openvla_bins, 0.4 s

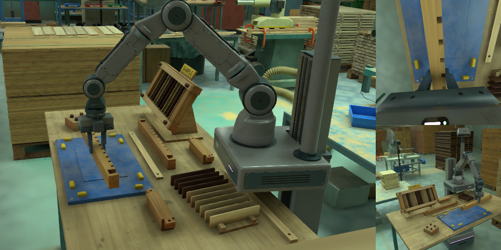R -313 82 1495, -3 93 35, 92 -11 38, 32. Base. Camera 754, 4 -94 -35

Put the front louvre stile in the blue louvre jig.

83 112 171 127 131 128 1 128 128 128
